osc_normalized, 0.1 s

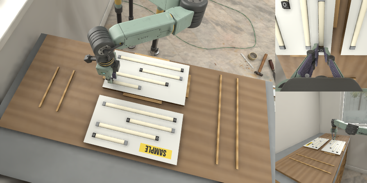R 686 50 72, 0 0 -100, 100 8 0, 16. Base. Camera 971 246 737, -36 -9 -93, -31 95 3

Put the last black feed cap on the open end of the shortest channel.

[0.000, 0.001, -0.019, 0.000, 0.000, 0.000, 1.00, 0.000, 0.000, 0.000]
